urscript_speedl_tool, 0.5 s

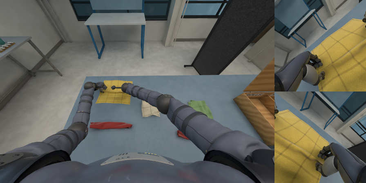R -88 701 503, 0 100 1, 4 -1 100, 21, tips 16 34 122, 21 68 124, 4 71 124, -13 70 122, -28 72 109. L -318 701 514, 0 100 1, -4 1 -100, 21, tips 16 -33 122, 21 -67 124, 4 -70 124, -13 -68 122, -27 -70 109. Base. Head 0 54. Camera 715, 0 81 58, 100 0 0

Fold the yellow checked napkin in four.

speedl(in_tool([0.001, 0.000, 0.001, -0.02, 0.00, 0.00]), a=5) # right
rq_move(233) # right
set_thumb([0.001, 0.010, -0.001]) # right
set_index([0.000, -0.010, 0.000]) # right
set_middle([0.000, -0.008, 0.000]) # right
set_ring([0.000, -0.011, 0.000]) # right
set_little([0.000, -0.011, 0.000]) # right
speedl(in_tool([0.000, 0.000, 0.000, 0.00, 0.00, 0.00]), a=5) # left
rq_move(236) # left
set_thumb([0.001, -0.013, -0.002]) # left
set_index([0.000, 0.013, -0.002]) # left
set_middle([0.000, 0.011, 0.000]) # left
set_ring([0.000, 0.010, 0.000]) # left
set_little([0.000, 0.012, 0.000]) # left
set_base([0.000, 0.000, 0.000])
set_head([0.00, 0.00])
